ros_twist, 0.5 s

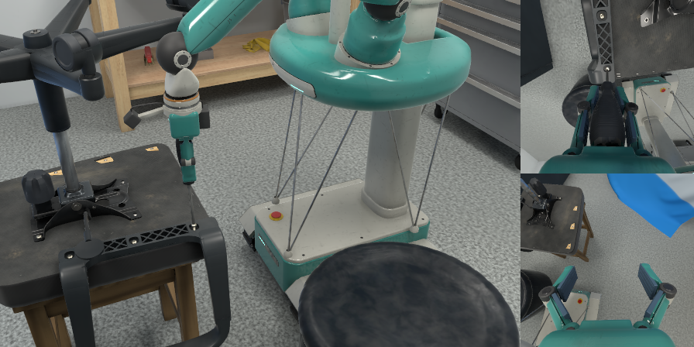R 457 -299 907, 65 12 -75, 19 -98 1, 96. L 585 340 740, 1 0 -100, -20 -98 0, 29. Camera 794 1208 1284, -32 -78 -53, -92 39 -1

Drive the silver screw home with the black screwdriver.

right_twist: {linear: {x: 0.000, y: 0.000, z: 0.000}, angular: {x: 0.00, y: 0.00, z: 0.00}}
right_gripper: {position: 0.096}
left_twist: {linear: {x: 0.000, y: 0.000, z: 0.012}, angular: {x: 0.00, y: 0.02, z: -0.61}}
left_gripper: {position: 0.000}
